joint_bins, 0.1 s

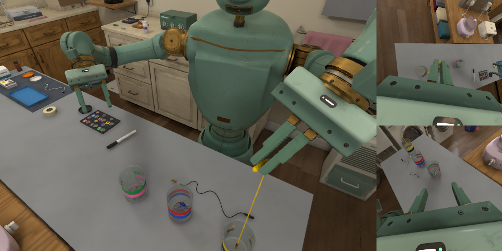R joints 40 71 -1 115 -105 87 -44, 519 -325 218, 51 58 -64, 75 -66 0, 60. L joints 114 28 -58 64 -123 104 -21, 688 156 363, 44 -49 -75, -49 -83 25, 7. Torso joints 209. Camera 905 130 593, -70 -28 -65, -38 93 0

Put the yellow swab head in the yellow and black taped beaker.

128 128 128 128 128 128 128 139 118 132 127 138 126 125 126 0 128
